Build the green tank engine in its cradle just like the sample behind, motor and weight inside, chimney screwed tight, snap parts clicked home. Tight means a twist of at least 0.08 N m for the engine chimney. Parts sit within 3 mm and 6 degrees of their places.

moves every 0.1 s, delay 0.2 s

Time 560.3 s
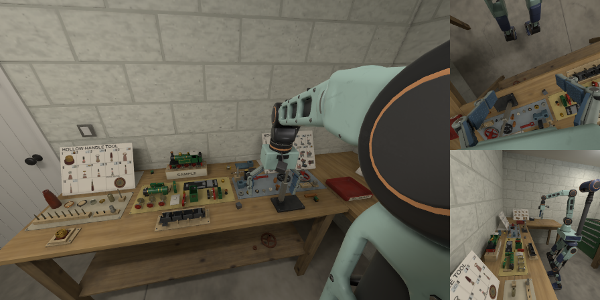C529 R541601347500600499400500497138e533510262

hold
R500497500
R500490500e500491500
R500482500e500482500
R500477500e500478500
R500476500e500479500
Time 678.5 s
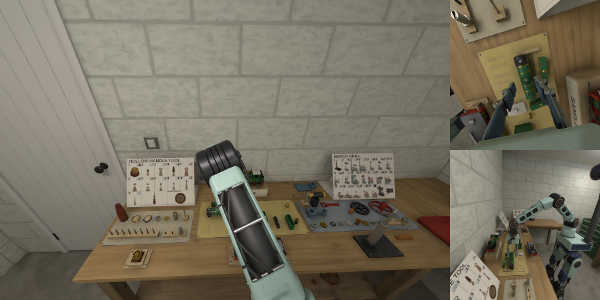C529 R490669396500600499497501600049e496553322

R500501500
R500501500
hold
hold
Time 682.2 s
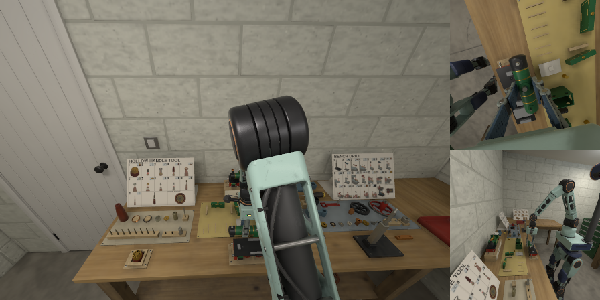C529 R524662350500600501497499600036e515522296

R508506489
R503506496
R501506499
R500504500
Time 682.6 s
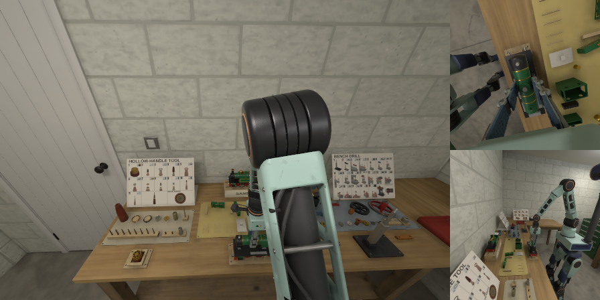C529 R529665344500600500497500600036e517522296

hold
R500500500
R500501500
hold
hold
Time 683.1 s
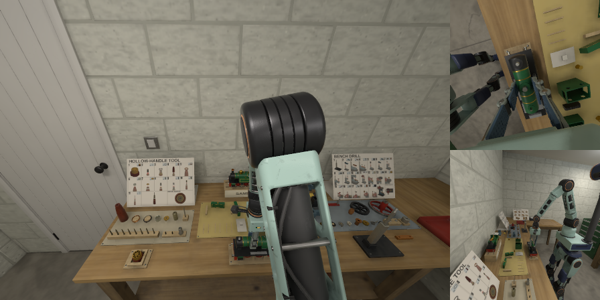C529 R529666344500600500497500600036e517522297

hold
R500500500
R501502500
R501504500
R500505500
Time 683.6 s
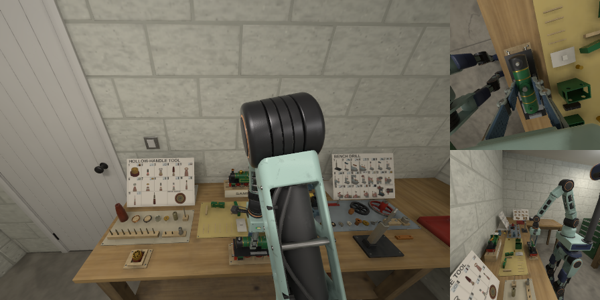C529 R529667344500600500497500600036e517523297

R500505499
R500505499
R500504500
R500502500500500501500
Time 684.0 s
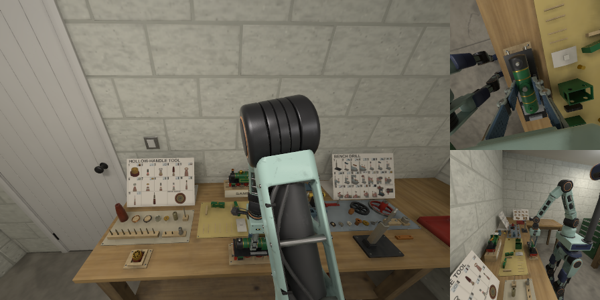C529 R529669344500600500497500600036e517524299

R500500500500500500500
hold
hold
hold
